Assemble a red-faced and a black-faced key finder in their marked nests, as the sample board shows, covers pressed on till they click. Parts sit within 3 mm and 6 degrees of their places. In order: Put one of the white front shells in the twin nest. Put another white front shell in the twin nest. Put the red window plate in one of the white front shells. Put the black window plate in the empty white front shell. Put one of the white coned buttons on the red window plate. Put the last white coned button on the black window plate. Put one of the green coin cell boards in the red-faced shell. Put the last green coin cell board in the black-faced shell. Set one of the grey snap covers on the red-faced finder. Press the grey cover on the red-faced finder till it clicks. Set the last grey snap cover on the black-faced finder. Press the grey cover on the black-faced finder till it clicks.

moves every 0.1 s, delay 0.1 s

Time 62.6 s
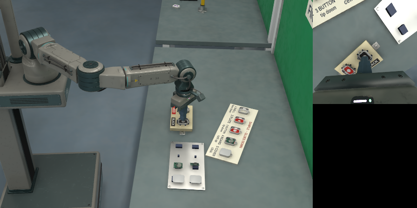C537 R529770581500600500433500426000e442706567

hold
hold
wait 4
R500493499
R500486495499499500500
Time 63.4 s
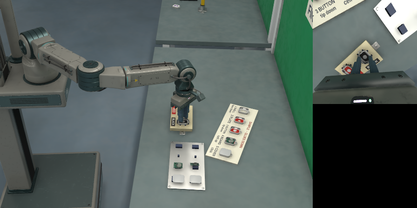C537 R529770581500600500433500426022e442706567

R503484483496495497500
R506488471492491494503e492492493
R507493466490489493500e489496491
R506497467489488492500
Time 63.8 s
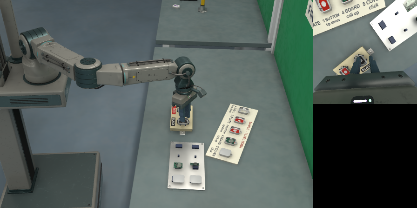C537 R531764573506600492440498420025e440702566

R506499469489487492500
R505499471489487492500
R505499473489487492500e485498488
R505499474489487491500e484501487
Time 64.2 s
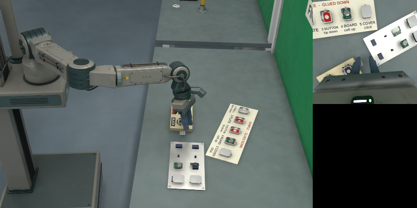C537 R533763559520596479455490411025e435700561

R505499475489487491500e483502487
R505499475489488492500e482502488
R505500475489488492500
R505500474490487491500
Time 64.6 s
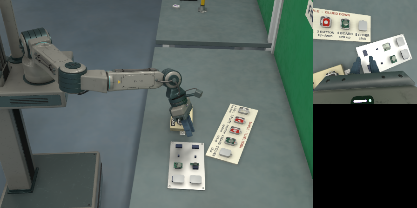C537 R535763548536588469471479407025e428701556

R504499474490487491500
R504499473489488492500e483505490
R505500472489487492500e482510490
R505501470489487492500
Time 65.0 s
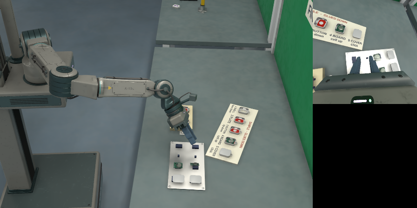C537 R537763537553577464486467407025e420702551

R505503467490488492500e489500494
R506507468491490493500e495494498
R504511478494493495500e500495500
R501514490497496497500e502497501
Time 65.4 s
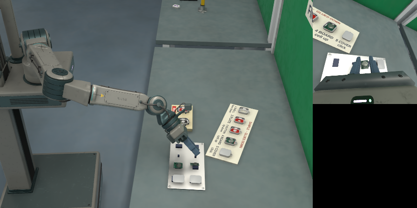C537 R539765523566566464497455411025e416703549

R500508497
hold
hold
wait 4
R500503500
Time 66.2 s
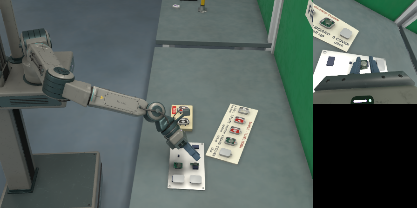C537 R539768522568564465498453412025e416702549

R500506499501500500500e503496502
R499509499e505496502
R500509499501499500500e504498502
R499508499e503497502
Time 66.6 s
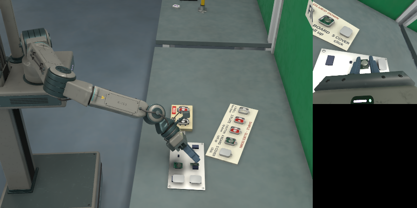C537 R539771522568564465498454411025e417701549

R500505499e503497502
Re504496502
hold
hold
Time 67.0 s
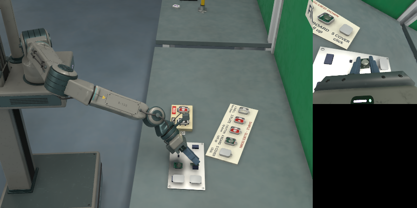C537 R539772521569564466498455411025e418700550

R499501501500500500497
hold
R500501500500500501497e502496502
R500501500e502496502
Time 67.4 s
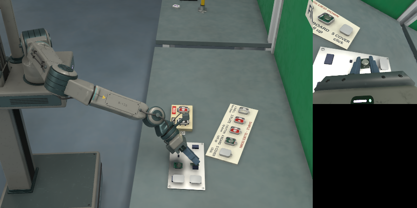C537 R539772521569564466498455411024e418700550

Re501498501
R500501500500500500497
R500500500500500500497
R500500500500500500497
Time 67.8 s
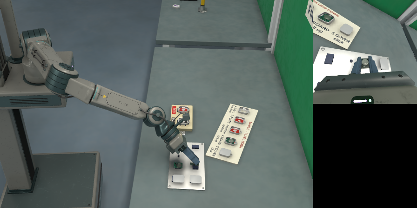C537 R539773521568565466499455411020e419699551

R500500500500500500497
R500500500500500500497
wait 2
R500492500
R500484502500500500497
R499476514502500500500
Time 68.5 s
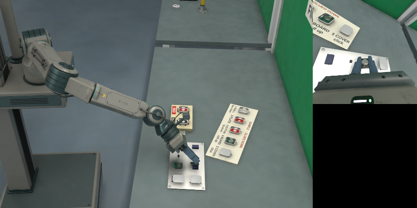C537 R539770521568565466499455411019e419698551

R497474528504501500500
R496481542506501499500e493485499
R496493551507501499500e494495498
R496500554509501499500e497499499
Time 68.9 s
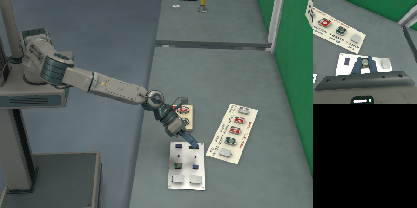C537 R538762535568566470497461408019e417690551

R496500556510501499500e500500500
R495500556511501499500e501502500
R495501556512501499500e502504500
R495501556512501499500e503507500
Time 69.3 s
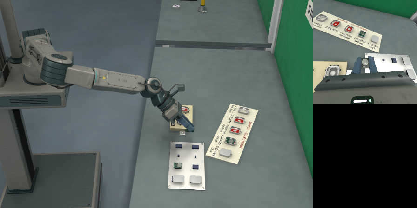C537 R536762559569569479495475403019e416690551

R496500556511501499500e506509501
R496501556510501499500e509508503
R495502556510501499500e511510504
R496503552508501499500e513512505
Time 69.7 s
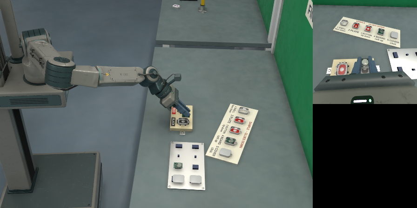C537 R534763583570571489493491401019e418693551

R496506546507501500500e513514505
R498510530
R499512514502500500500
R499509504
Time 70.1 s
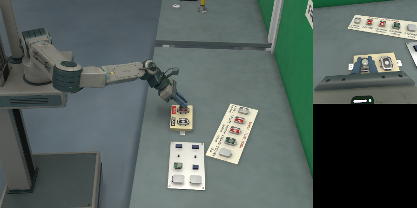C537 R533766600570571494492499400019e424698553

hold
hold
hold
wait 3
R501502500500499500500
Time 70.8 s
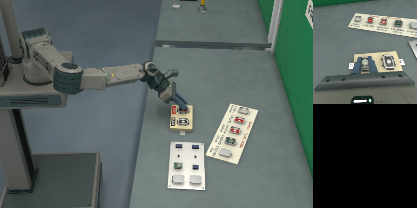C537 R533767600570571494492500400019e424700553

R501503500500497500500
R500504500500497500500
R500504500
R500504500500499500500
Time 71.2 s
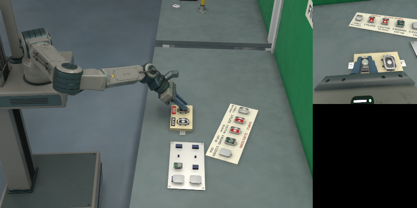C537 R533769600570571496495500400019e424700553

R500503500
hold
hold
hold
R500500500500500500503
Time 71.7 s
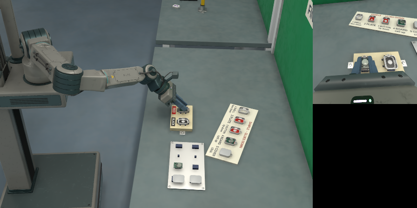C537 R533770600570571497495500400019e424701553

hold
hold
hold
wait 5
R499493500
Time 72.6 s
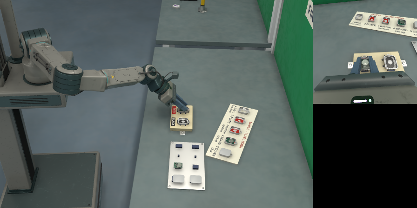C537 R533770600570571497495500400022e424701553

R499486498e497493499
R498482485500500499500e489490495
R497483470500501498500e482487492
R496488458500501497500e476491489
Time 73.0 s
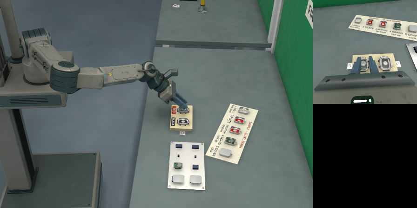C537 R533764596571570497495500400022e422698552

R495495453500500497500e472497487
R494500449499500497500e473501488
R494500449499501496500e473501489
R494500450500501496500e476502491
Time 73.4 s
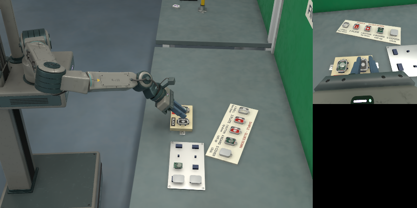C537 R530762575574567495494499400022e410695547

R494501449500501496500
R494501449500501495500
R495500450500501495500
R494500450500501496500e489493498
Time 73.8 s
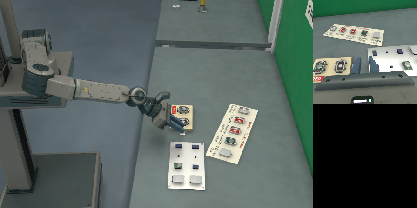C537 R527762554578562494493500400022e401695544

R494501450500500496500e494489500
R494503450500500496500e505476506
R495504451500501497500e523461516
R496507455499501498500e531467519
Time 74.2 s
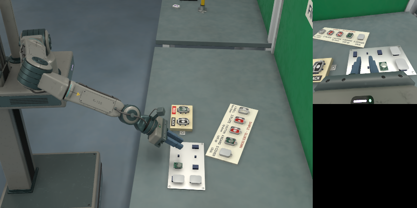C537 R525763532582557494492501400022e399689544

R496510462499501498500e526487513
R497515476e513506503
R499515490
R499510499500500500500
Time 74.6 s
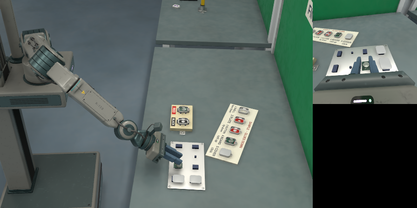C537 R523767518583555493492500400022e409681550

hold
hold
hold
hold
hold
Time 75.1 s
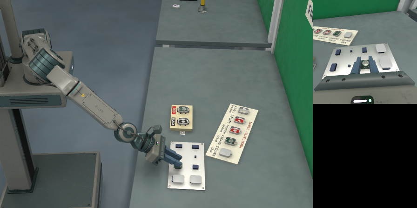C537 R523769518583555493492500400022e409684549

hold
R501502500
R501505499
R500506499
R500504500
hold
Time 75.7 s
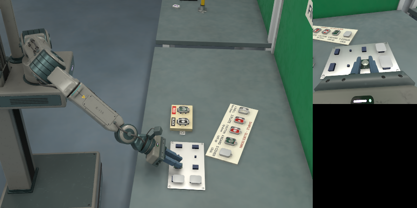C537 R523771518583555493492500400022e409685549

R500500500
R500500500500499500497
hold
R500500500500500500497
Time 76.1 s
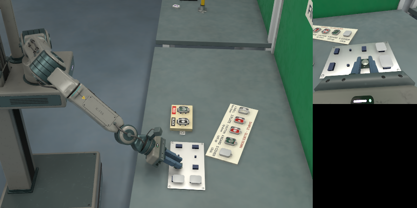C537 R523771518583555493492500400020e410685549

R500500500
R500500500500500500497
hold
hold
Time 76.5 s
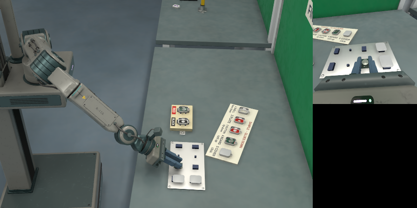C537 R523771518583555493492500400019e410685549

R500493500
R500485502
R501477513
R503475525
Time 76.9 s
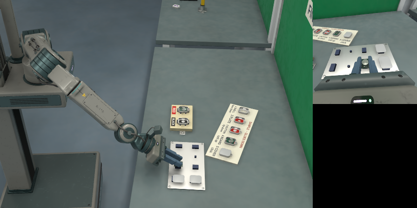C537 R524768518583555493492500400019e410683550

R504484531
R504494531
R502497528
R503496531
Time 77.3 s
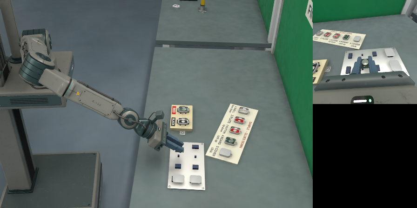C537 R525762530583555494492500400019e398689544

R506498544
R507500550500500499500
R507500552
R507500553e509530502
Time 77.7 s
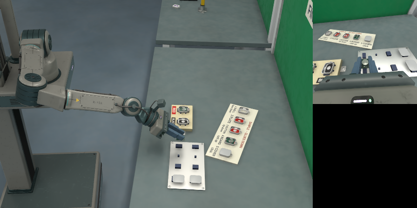C537 R527761550583555493492500400019e395708541

R507501553e514527504
R506503551e518523506
R506505547e518522507
R505510537e516520507
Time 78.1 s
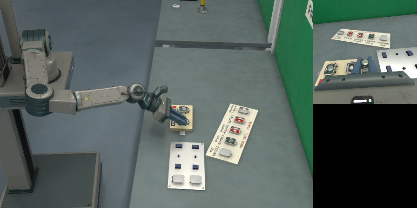C537 R530762570583555493492500400019e400716543

R503514521
R501513507
R500506501
hold
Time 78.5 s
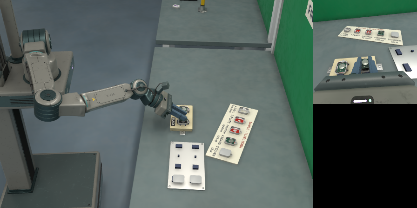C537 R532767580583555493492500400019e404723545

hold
hold
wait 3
R500502500500501500500
R499504500
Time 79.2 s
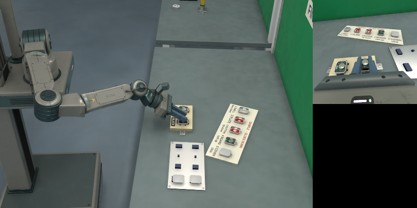C537 R531767580583555494492500400019e404723545

R499505500
R499504500
R500503500
R500502500
